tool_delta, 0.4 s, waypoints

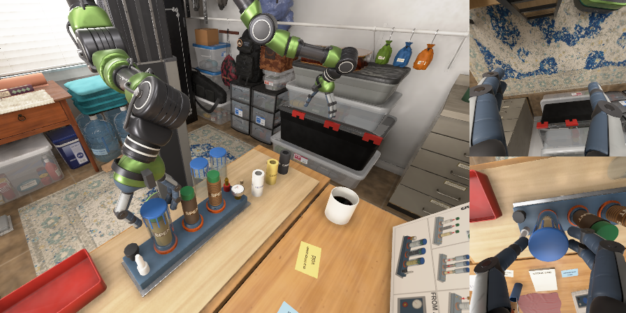R -178 370 309, 1 100 0, 72 0 70, 61, tips 0 -39 145, 12 39 146, -12 39 147. L 389 413 941, 0 100 0, -55 0 84, 126, tips 0 75 145, 12 -74 147, -12 -74 147. Base. Camera 1383, 0 59 81, 100 1 0

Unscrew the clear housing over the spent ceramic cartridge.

R501499499501500584491t500505501i500495501m500495500 L500500500 B500500500
